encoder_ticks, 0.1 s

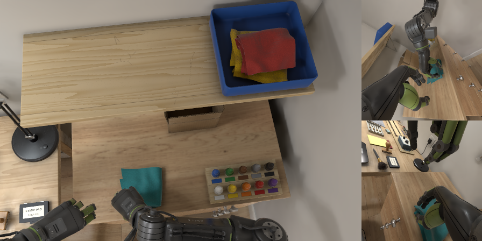R joints 47 30 -68 116 33 -73 43, 422 -12 45, -2 3 -100, 83 56 0, 20, tips 15 30 124, 24 64 125, 6 64 126, -10 40 66, -22 39 59. L joints 71 58 -77 126 73 -46 -12, 420 97 157, 29 -8 -95, -22 96 -15, 35, tips 15 -22 125, 24 -72 125, 6 -72 125, -10 -40 66, -21 -39 59. Torso joints 468. Base. Camera 337 -149 1044, 31 -8 -95, -22 -98 1
2584,2393,1269,3366,2420,1222,2533,20,15,30,124,24,64,125,6,64,126,-10,40,66,-22,39,59,2851,2704,1176,3479,2879,1526,1913,35,15,-22,125,24,-72,125,6,-72,125,-10,-40,66,-21,-39,59,468,0,0,2048

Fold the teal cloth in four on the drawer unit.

2603,2406,1284,3378,2453,1211,2520,51,15,13,124,24,81,125,6,81,125,-10,40,66,-21,39,59,2851,2704,1176,3479,2878,1526,1913,35,15,-22,124,24,-71,126,7,-72,125,-10,-40,66,-21,-39,59,468,0,0,2048
